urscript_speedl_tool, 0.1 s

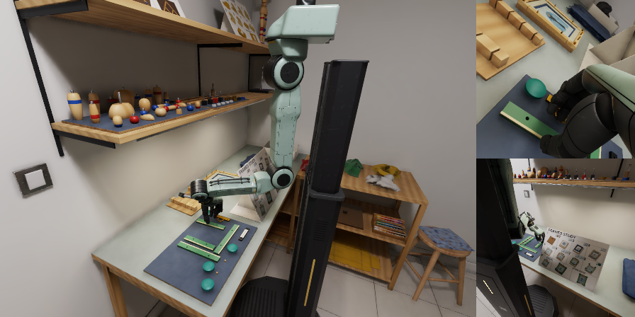R -119 685 901, 0 100 1, 37 0 93, 33, tips 20 30 149, 31 82 150, 9 82 150, -13 49 79. Base. Camera 741, 1 38 93, 100 -3 0

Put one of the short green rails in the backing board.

speedl(in_tool([0.000, -0.001, 0.036, 0.00, 0.00, 0.00]), a=5)
rq_move(181)
set_thumb([0.000, 0.000, 0.000])
set_index([0.000, 0.000, 0.000])
set_middle([0.000, 0.000, 0.000])
set_ring([0.000, 0.000, 0.000])
set_base([0.000, 0.000, 0.00])
